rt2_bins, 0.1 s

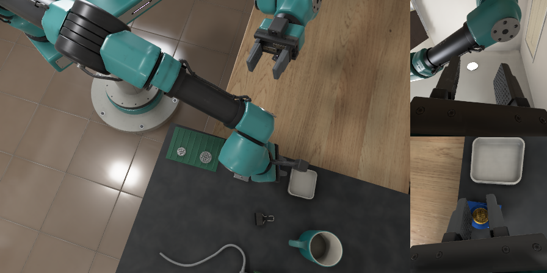R 865 61 47, 42 46 -79, 73 -68 0, 24. L 682 130 260, 34 -94 -3, 90 32 31, 50. Camera 841 -171 833, -21 17 -96, 65 76 -1

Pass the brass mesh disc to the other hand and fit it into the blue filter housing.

0 128 128 128 128 128 128 197 128 128 128 128 128 128 119
